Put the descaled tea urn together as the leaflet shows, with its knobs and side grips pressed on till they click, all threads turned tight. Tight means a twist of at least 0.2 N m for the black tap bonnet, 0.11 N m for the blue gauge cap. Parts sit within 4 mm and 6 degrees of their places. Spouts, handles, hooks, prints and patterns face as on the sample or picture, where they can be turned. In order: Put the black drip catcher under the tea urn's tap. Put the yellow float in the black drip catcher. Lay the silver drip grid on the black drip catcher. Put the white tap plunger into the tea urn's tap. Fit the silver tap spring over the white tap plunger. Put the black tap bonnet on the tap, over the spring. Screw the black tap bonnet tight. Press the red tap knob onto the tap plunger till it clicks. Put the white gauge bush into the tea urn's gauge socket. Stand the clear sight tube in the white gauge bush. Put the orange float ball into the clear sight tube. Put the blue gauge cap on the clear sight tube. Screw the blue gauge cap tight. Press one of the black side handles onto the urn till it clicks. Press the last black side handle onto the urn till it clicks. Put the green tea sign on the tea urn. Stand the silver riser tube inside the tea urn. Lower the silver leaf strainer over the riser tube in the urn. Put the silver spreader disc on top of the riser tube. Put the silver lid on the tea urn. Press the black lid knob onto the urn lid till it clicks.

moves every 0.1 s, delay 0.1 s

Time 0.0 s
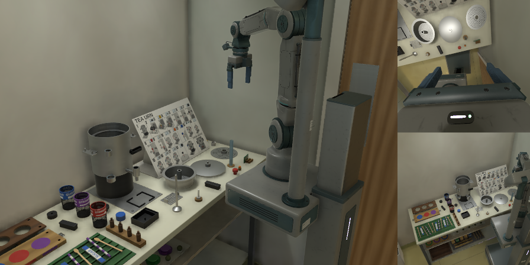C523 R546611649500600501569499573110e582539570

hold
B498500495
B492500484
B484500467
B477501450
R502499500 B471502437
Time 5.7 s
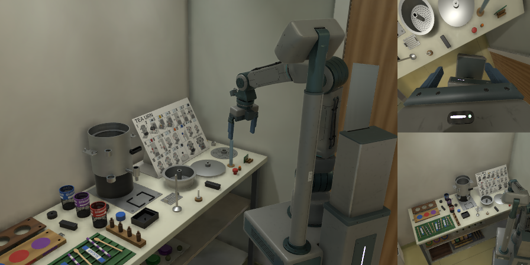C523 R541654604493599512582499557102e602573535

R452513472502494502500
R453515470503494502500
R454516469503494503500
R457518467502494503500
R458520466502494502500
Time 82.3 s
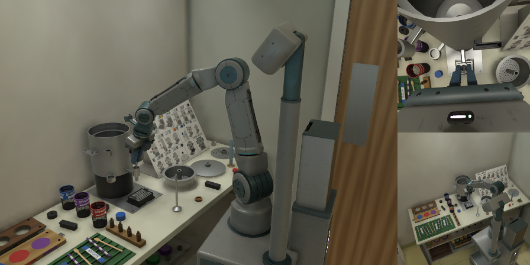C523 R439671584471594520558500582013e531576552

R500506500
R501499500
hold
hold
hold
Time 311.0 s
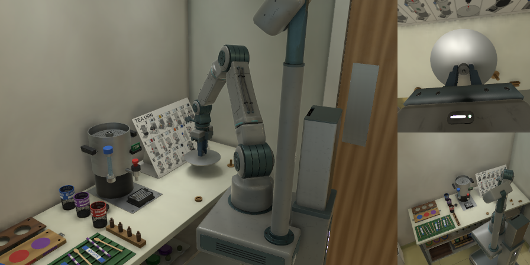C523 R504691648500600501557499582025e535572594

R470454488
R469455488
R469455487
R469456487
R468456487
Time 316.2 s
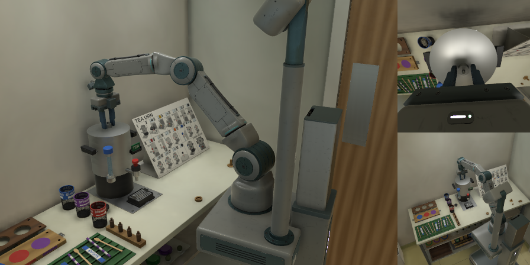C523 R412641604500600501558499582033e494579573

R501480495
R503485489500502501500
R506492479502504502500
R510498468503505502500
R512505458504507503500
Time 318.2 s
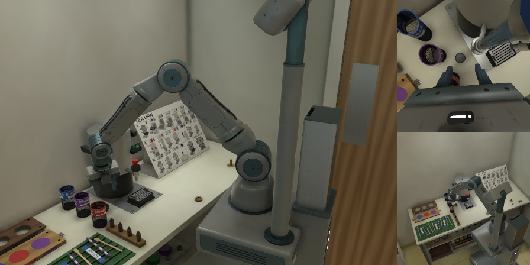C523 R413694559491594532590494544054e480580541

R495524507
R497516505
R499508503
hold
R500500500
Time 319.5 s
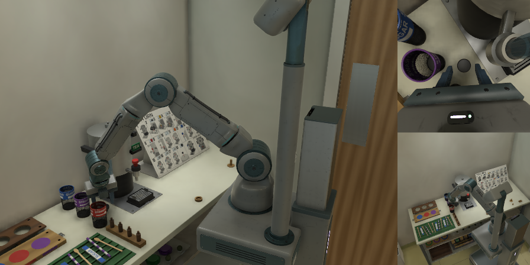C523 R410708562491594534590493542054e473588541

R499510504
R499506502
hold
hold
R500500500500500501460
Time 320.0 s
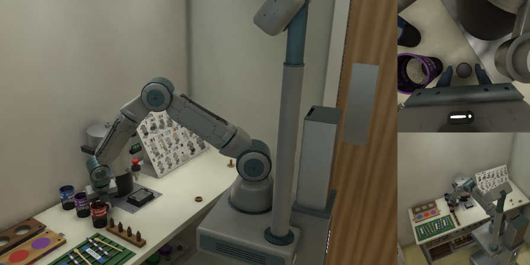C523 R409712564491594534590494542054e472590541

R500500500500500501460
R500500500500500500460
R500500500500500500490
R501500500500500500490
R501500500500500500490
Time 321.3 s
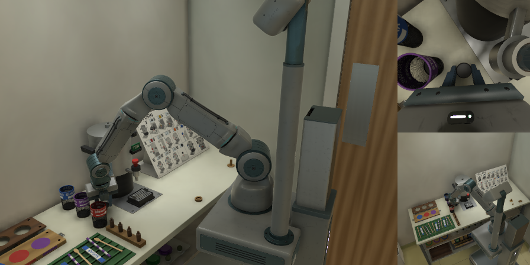C523 R410706563490594534590494543035e476585541

R518455492499494500500e533465503
R521452492500492500500e538464501
R522450494500492500500
R522450497499492500500
R521449501499492500500
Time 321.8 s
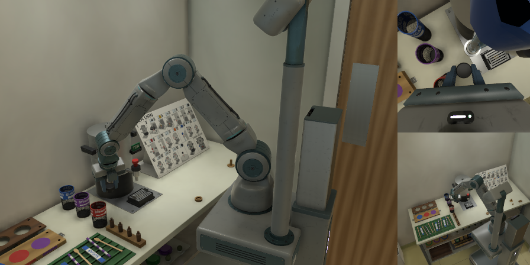C523 R420682560485594531584495554035e496567543

R519449505499491500500
R516449510499491500500
R512450516499491500500
R505452523499491500500
R499455529499491500500
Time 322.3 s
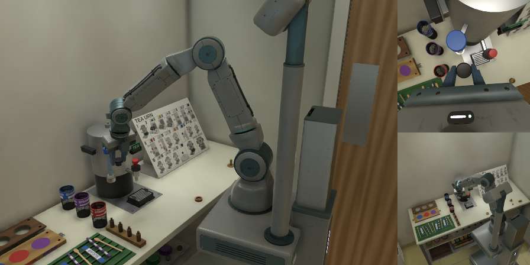C523 R429656566480594527574497567035e517556544

R492459535500492501500
R487464539500492501500
R483469542500493501500
R480474544500494501500
R478478543500494501500
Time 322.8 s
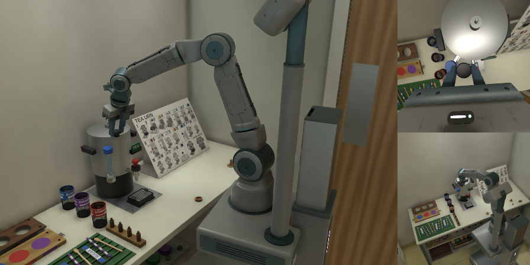C523 R422636585476594523564498577035e517557551

R478482541501495501500
R480488536501496501500
R484494529500497501500
R489501518500498501500
R495506509
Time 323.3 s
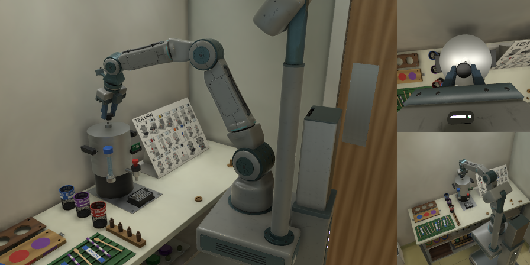C523 R412629603473594521558499581035e509563561

R498505503
R500502501
hold
hold
R500500500
hold
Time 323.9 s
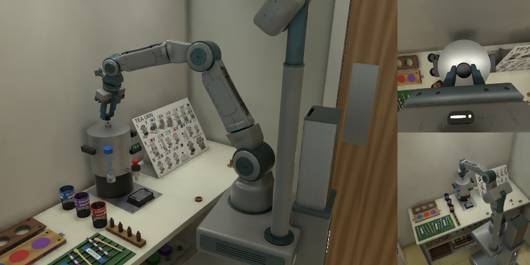C523 R411631604472594522558498581035e508563561

R500500500500499500500
hold
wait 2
R500502500502500499500
R500504501503500497500
R499506500
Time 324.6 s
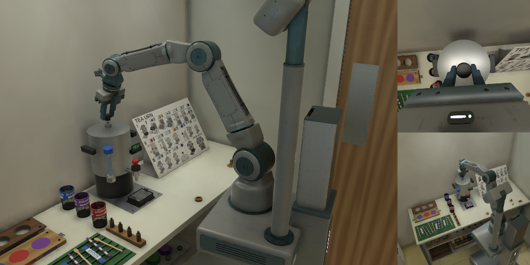C523 R411631604473593523557496582035e508563561

R499506500501500499500
R500504500
R501502500
R500503500
R500504500
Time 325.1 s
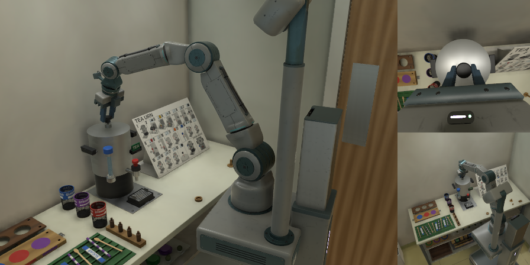C523 R411634604474593525557494582035e507564561

R500503500
R501503500
hold
R500501501
hold
R500501500
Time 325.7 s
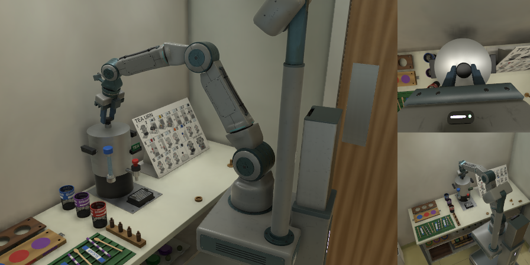C523 R411635605474593525557494582035e507564561

hold
R500503500
R500505500
R500507500
R500509500
R500511500
R500513500
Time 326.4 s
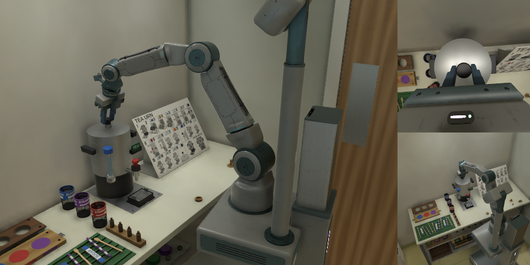C523 R411635604474593525557494582035e507564560

R500515500
R500518500
R500520500
R500523500
hold
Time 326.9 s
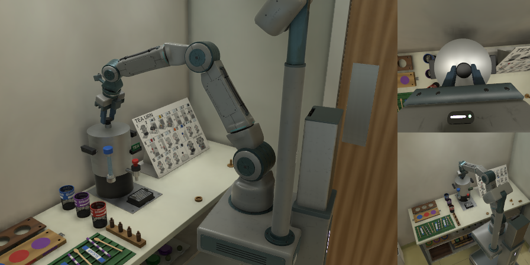C523 R411635604473593526557494582035e507564560

R498502501499500499500
R499502501
hold
hold
hold
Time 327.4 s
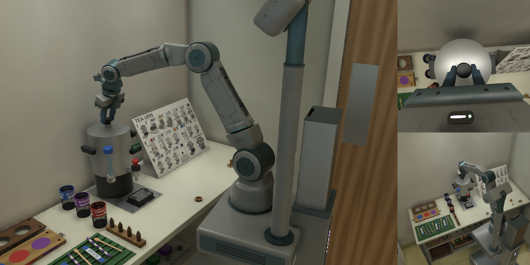C523 R411635605473593526557493582035e507564560

hold
R500500500500500500500
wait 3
R500500500500500500510
R500500500500500500509
hold
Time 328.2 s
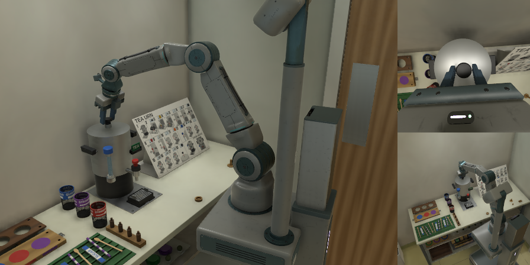C523 R410635605474593526557493582044e507564560

hold
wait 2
R502494498498500499500
R504486495
R508476492
R512471489
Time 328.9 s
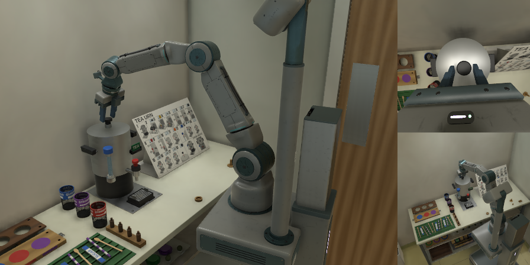C523 R412630603474593525557494582044e509562559

R517470487
R522475486500500500526
R526483482
R529489479
R527494479
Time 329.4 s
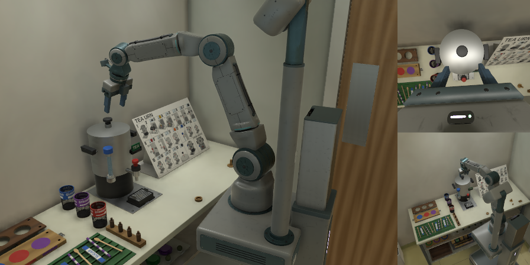C523 R424619595474593525557494582070e522555551

R523497482
R517499487
R512499491
R507500496
R502500499
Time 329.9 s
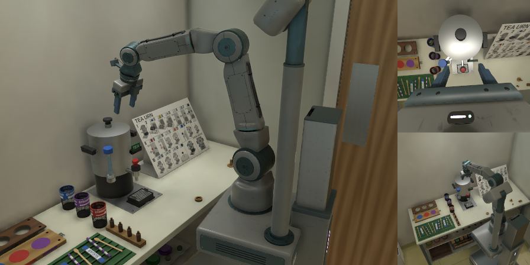C523 R433618589474593525557494582070e529552545

hold
hold
hold
hold
hold
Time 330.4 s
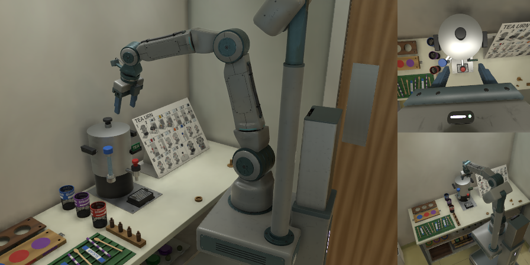C523 R433618589474593525557494582070e530552545

hold
hold
hold
hold
hold
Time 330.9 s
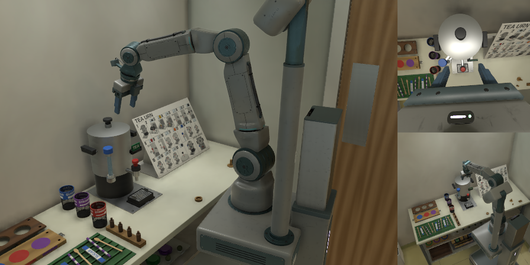C523 R433618589474593525557494582070e530552545

done
